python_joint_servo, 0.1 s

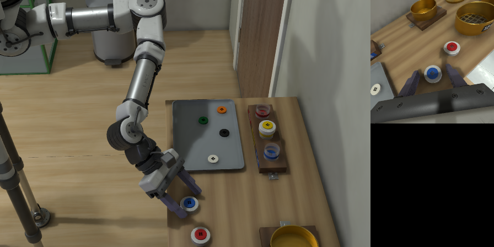R joints 11 95 103 116 140 69 -90, 514 -528 21, 46 -56 -69, -78 -63 0, 66. Torso joints 563. Base. Camera 238 -1142 975, 28 64 -72, 92 -40 0
arm.servo_j([0.184, 1.652, 1.806, 2.017, 2.440, 1.212, -1.570])
arm.gripper.move(0.066)
torso.move(0.563)
base.move(0.000, 0.000, 0.000)

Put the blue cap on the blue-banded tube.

arm.servo_j([0.185, 1.651, 1.808, 2.016, 2.442, 1.212, -1.571])
arm.gripper.move(0.030)
